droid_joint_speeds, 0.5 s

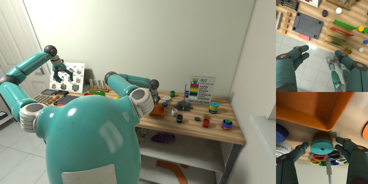R joints 116 -6 128 118 122 73 -5, 477 -383 26, 42 -1 -91, 3 100 0, 72, tips 0 -45 145, 12 44 147, -12 44 147. L joints 102 69 -56 91 -86 99 -52, 545 245 284, 25 -5 -97, -16 -99 1, 70, tips 0 44 145, 12 -43 146, -12 -43 146. Torso joints 459. Base. Camera -528 -148 708, 87 -11 -49, -16 -99 -6

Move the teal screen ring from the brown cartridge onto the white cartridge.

[-0.01, 0.09, -0.18, -0.53, -0.88, 0.09, 0.69, 0.41, 0.000, 0.002, 0.000, 0.000, -0.002, 0.000, 0.000, 0.000, 0.000, 0.00, 0.00, 0.00, 0.00, 0.00, 0.00, 0.00, 0.44, 0.000, 0.000, 0.000, 0.000, 0.000, 0.000, 0.000, 0.000, 0.000, 0.000, 0.000, 0.000, 0.000]
